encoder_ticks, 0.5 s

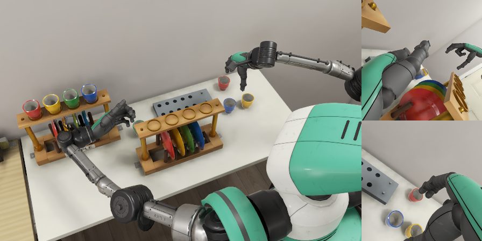R joints 103 40 -78 105 64 -87 63, 547 -89 1072, 1 -1 -100, 100 1 1, 80, tips 15 -1 125, 24 94 126, 7 94 126, -10 40 66, -21 39 60. L joints 61 38 -21 34 129 -107 -2, 536 302 1016, -55 -83 0, -83 55 0, 0, tips 64 -95 80, 23 -80 105, 5 -84 111, -13 -78 106, -32 -69 91. Torso joints 237. Base. Camera -158 435 1946, 55 -25 -80, -39 -92 2
3224,2498,1157,3244,2779,1053,2766,80,15,-1,125,24,94,126,7,94,126,-10,40,66,-21,39,60,2743,2478,1804,2438,3516,836,2020,0,64,-95,80,23,-80,105,5,-84,111,-13,-78,106,-32,-69,91,237,0,0,2048

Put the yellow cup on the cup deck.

3151,2650,1126,3251,2751,1188,2672,80,15,-1,125,24,94,126,7,94,126,-10,40,66,-21,39,59,2744,2479,1805,2440,3517,836,2022,0,64,-95,79,23,-80,105,5,-84,111,-13,-78,106,-32,-69,91,236,0,0,2048
